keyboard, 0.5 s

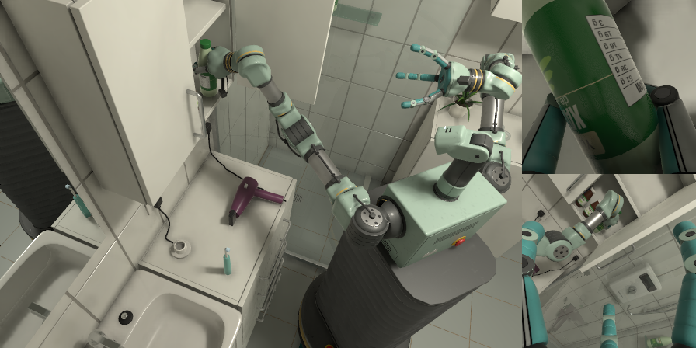R 413 626 807, -99 7 15, 11 -40 91, 142, tips 0 -82 147, 71 41 147, -71 41 147. L -174 741 994, -71 44 55, -61 1 -79, 2, tips 0 10 141, 0 -9 140, 8 3 131. Camera 2144, 3 80 60, 100 -3 0

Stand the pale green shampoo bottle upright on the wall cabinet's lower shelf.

L> z25 thumb 0 24 5 index 27 -14 8 middle -27 -16 10
